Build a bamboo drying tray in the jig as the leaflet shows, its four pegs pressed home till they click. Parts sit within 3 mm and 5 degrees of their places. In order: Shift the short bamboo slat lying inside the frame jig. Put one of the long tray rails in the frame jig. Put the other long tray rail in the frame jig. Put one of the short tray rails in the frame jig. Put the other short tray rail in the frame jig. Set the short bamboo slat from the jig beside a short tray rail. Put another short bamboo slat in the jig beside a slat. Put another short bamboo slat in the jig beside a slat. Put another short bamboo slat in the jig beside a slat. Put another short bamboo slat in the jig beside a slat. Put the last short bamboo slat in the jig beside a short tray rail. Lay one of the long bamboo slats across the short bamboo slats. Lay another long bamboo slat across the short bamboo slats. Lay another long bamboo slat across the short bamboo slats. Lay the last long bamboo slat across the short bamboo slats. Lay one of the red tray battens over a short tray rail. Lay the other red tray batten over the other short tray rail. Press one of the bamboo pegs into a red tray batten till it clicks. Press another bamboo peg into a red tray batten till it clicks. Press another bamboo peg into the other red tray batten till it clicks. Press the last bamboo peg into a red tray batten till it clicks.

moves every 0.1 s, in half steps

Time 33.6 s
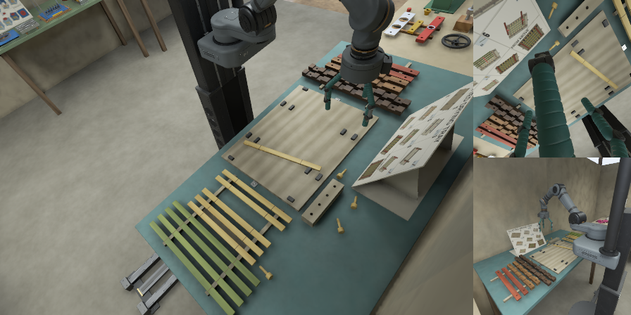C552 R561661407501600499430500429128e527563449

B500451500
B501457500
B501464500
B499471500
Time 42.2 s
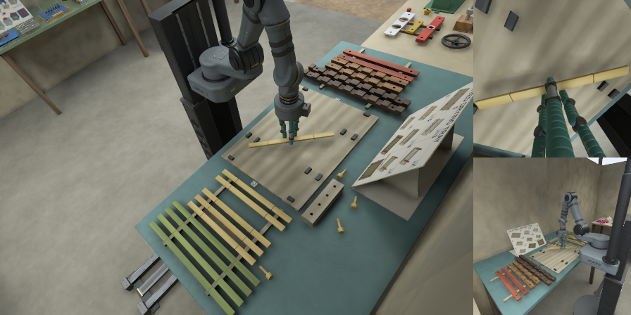C552 R515706426500600500416500446030e502579446

R524508526500474498500
R524514526500482498500
R518522520
R513524513
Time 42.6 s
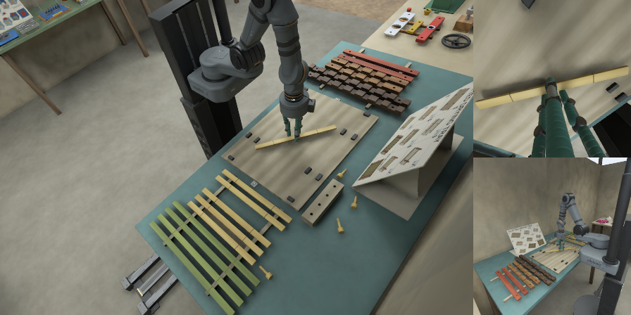C552 R520710432500600500424500435030e507580447

R505516506500500500500
hold
hold
hold
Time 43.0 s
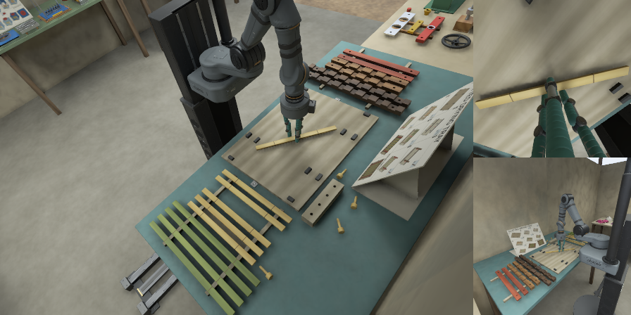C552 R521712432500600500424500435030e509582446

R500506498
R500510498
R500508500
R500504500500500500510
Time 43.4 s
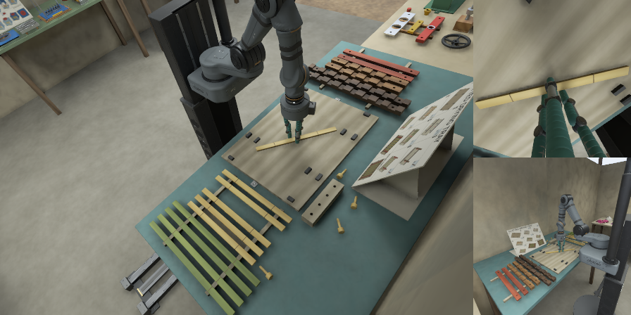C552 R521713432500600500424500435030e510583445

R500502502
hold
R500500500
hold
hold
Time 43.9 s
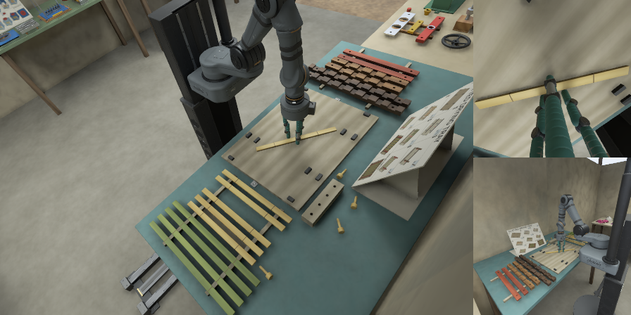C552 R521714432500600500424500435040e510583444

R500486500
R502474500500500500513
R505468506500502500500
R513468513500506500500
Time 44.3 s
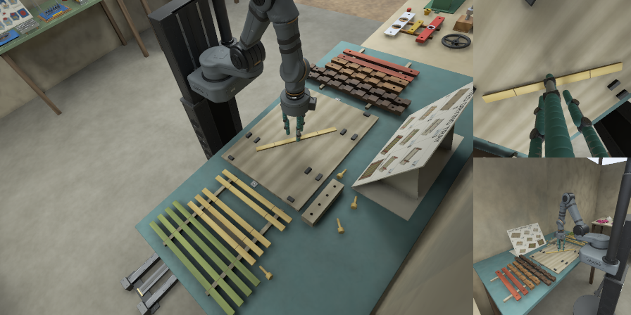C552 R522708433500600500423500436050e507580449

R535470533500514500500
R558476553500522502500
R569486564500528502500
R575496568500532500500
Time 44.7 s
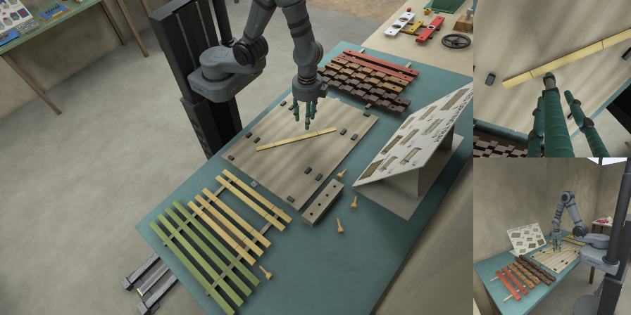C552 R532703443500600500414499448053e511577461

R573500566500534500500
R571500564500536500500
R569500562500538498500
R567500562500536498500
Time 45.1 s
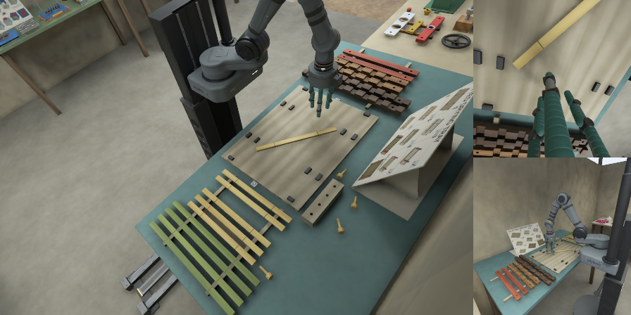C552 R550703459499600500403499477053e521580473

R565500560500536498500
R567500562500536498500
R571500564500536498500
R573500566500534500500
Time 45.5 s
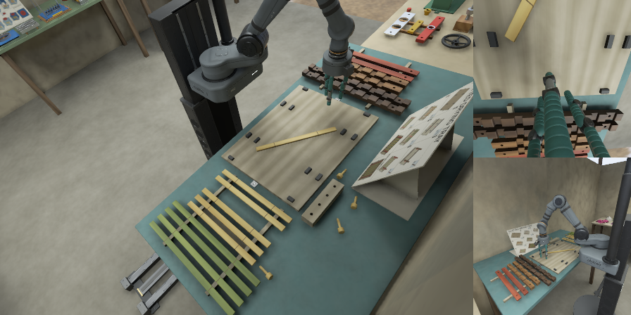C552 R563703472500600500400500502053e529583483

R573502566500532500500
R573502566500530498500
R571502564500524498500
R564506557500516498500
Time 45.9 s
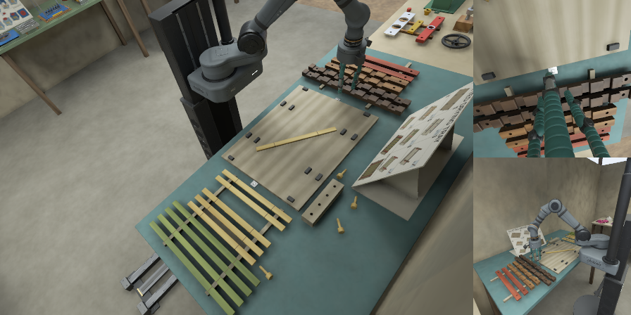C552 R581704488499600500403499525053e538589493

R547512542500508498500
R530514527
R513508511
hold
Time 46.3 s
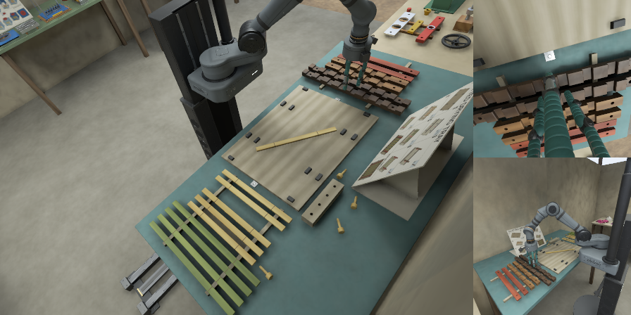C552 R587706493499600500404499528053e543594497

hold
hold
hold
R500502500
R500506500500500498500
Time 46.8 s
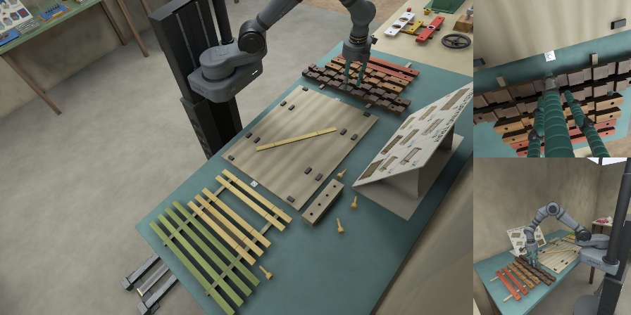C552 R587706493500600500404500528053e542594497

R500510498498500498500
R502512498498500498500
R500512500
R500510500
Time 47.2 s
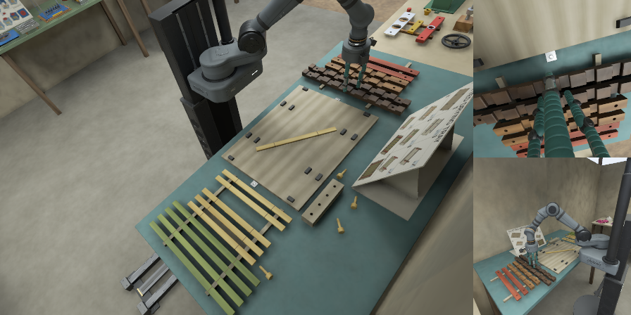C552 R587708493501600499404501528053e543595497

R500510500
R500510500
R500510500
R500510500
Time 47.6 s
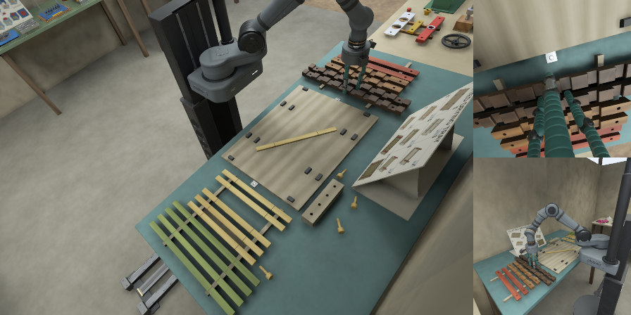C552 R587711493501600499404501528053e544596497

R500510500
hold
R500502500
hold
hold
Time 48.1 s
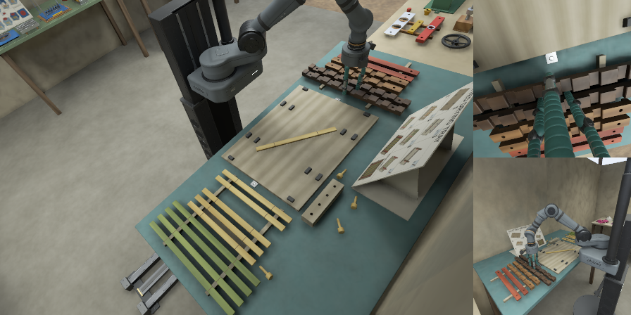C552 R587712493501600499404501528053e545597497

R502500500500500500480
hold
R500500500
hold
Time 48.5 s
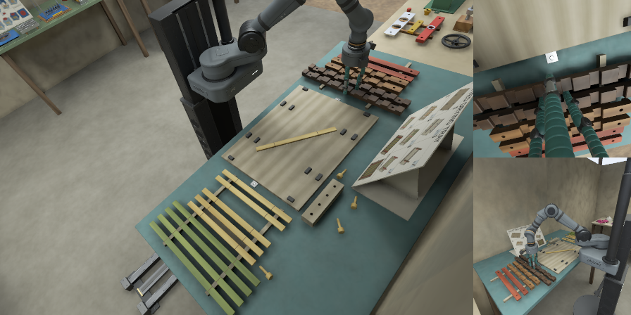C552 R587712493501600499404501528045e545597497

hold
hold
hold
hold
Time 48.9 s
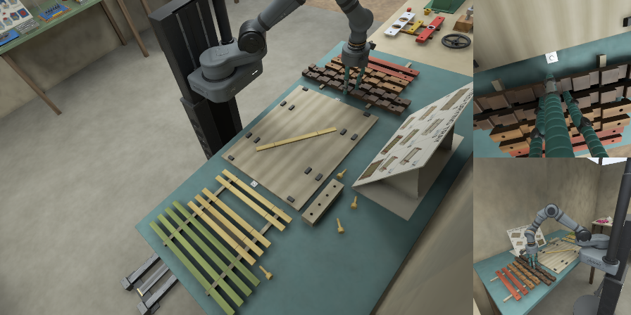C552 R587712493501600499404501528044e545597497

R500494500
R500478500
R498468498
R495468494500498500500
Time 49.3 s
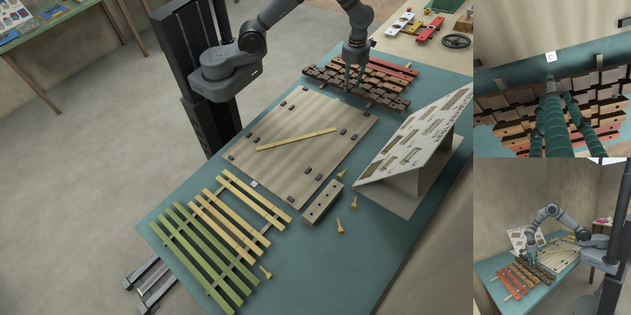C552 R587708493501600499404501528044e543594497

R490474479500490500500
R481482456500482500500
R473488438500474502500
R469492431502468502500
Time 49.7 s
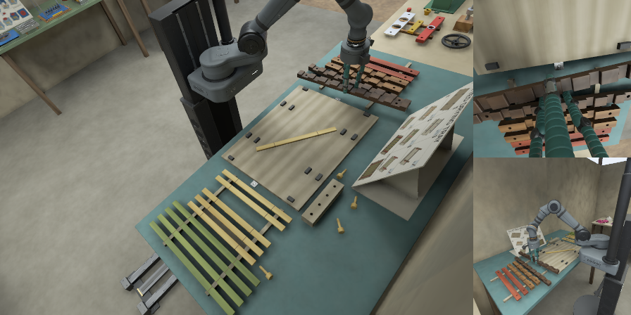C552 R583704484501600499401501514044e539590492

R469496433502466500500
R473500438500466500500
R475500442498466502500
R476498446500466502500
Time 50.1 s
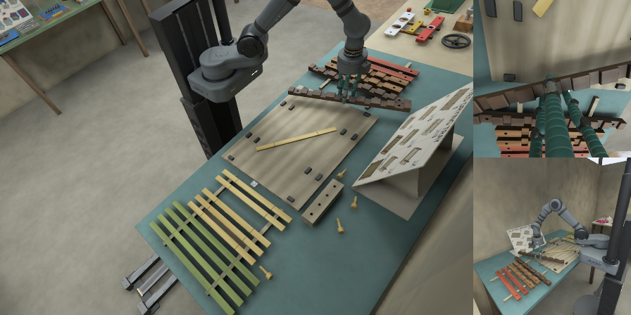C552 R577704472501600500400501490044e536588481

R476498448500466500500
R476498448500466500500
R476500450500466502500
R478500450500466502500
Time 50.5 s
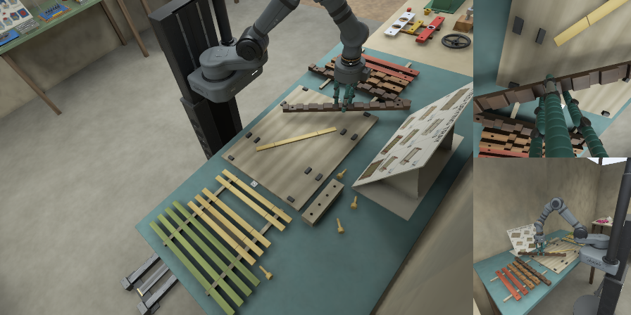C552 R572704458501600500408500461044e533587473

R478498450500466500500
R478498450500466500500
R476498450500466500500
R476500450500464500500
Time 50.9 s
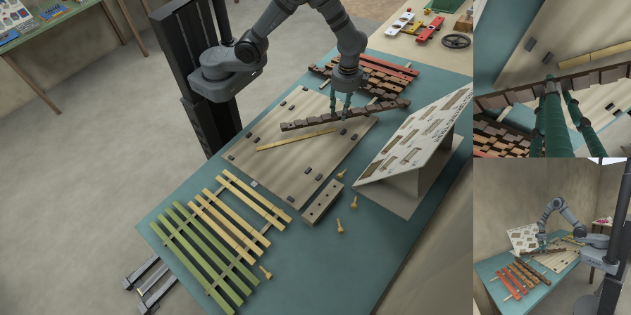C552 R567704447500600500422500437044e530587465

R478500448500464500500
R476498446500466500500
R474498444500466500500
R475498442500466500500
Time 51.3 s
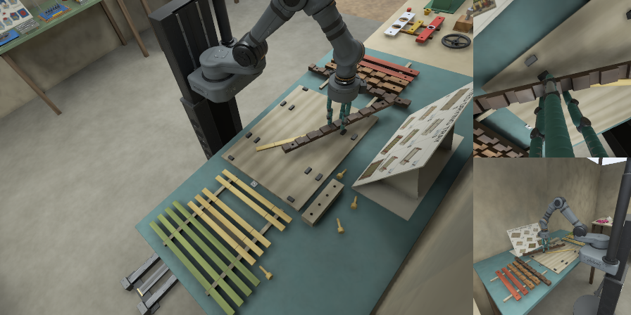C552 R561704435501600500443500418044e526587456

R473500440500466500500
R471500433500466500500
R468502429500468500500
R466504427500472500500
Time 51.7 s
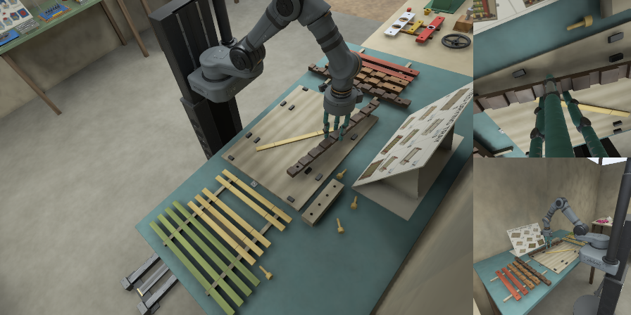C552 R555704420500600500466500406044e522589446

R471510437500482500500
R481516456498492500500
R490514475
R497506492
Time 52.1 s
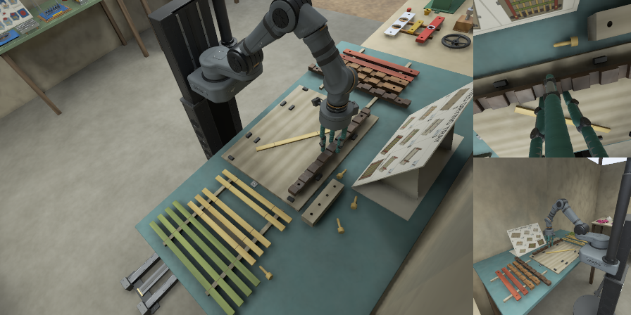C552 R550707410500600500475500403044e519591438

hold
hold
hold
R502502500502498500500
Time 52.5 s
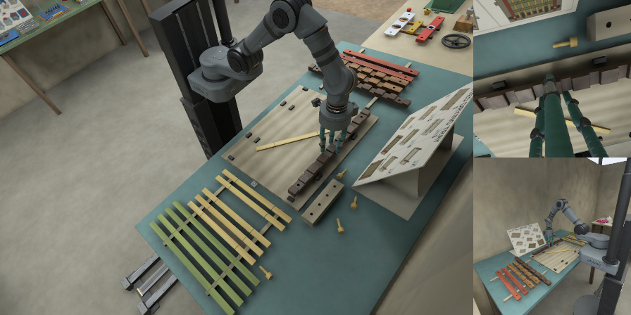C552 R550707410500600500475500403044e519591438

R502506500
R502510500
R500514500
R500514500
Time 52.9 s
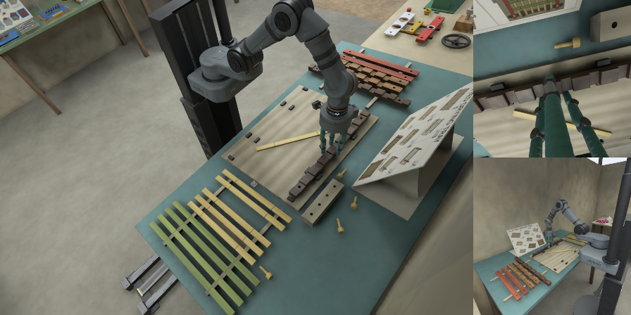C552 R550710410500600500476500403044e520593437

R500512500
R500508500
R500504500500500500510
R498502502500500500509
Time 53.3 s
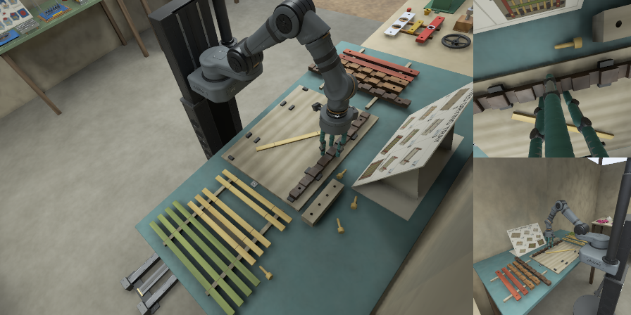C552 R550712410500600500476500403046e521594436

hold
R500500500
hold
hold
hold
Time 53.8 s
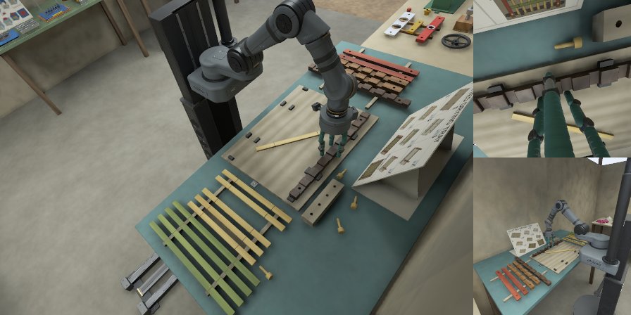C552 R550712410500600500476500403053e521594436

R500484500
R500470502
R502468506500502500500
R507474515500506500500
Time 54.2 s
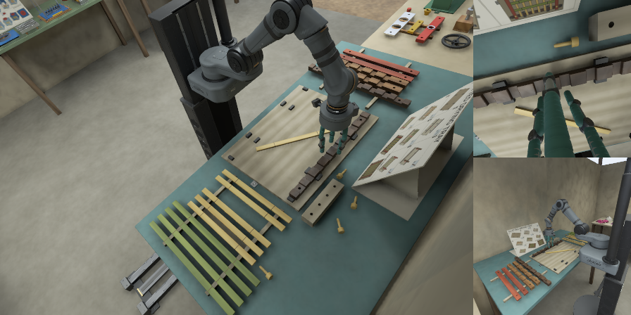C552 R550707410500600500475500403053e519591438

R521480538500514500500
R531486561500522500500
R536490573500530500500
R536496575500534502500
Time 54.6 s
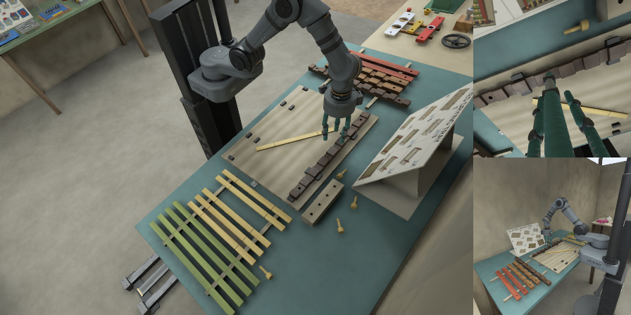C552 R556704422501600500460500408053e522588447

R534500571500536502500
R533500567500536500500
R531500563500536500500
R529500561500536500500
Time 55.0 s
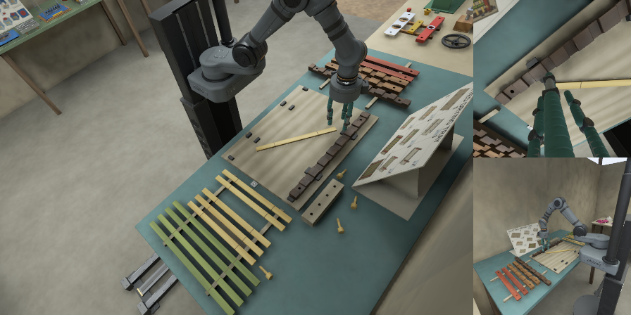C552 R564703437500600500436500423053e528588458

R529500559500536500500
R529500557500536500500
R528500556500536500500
R528500554500534500500e518504546
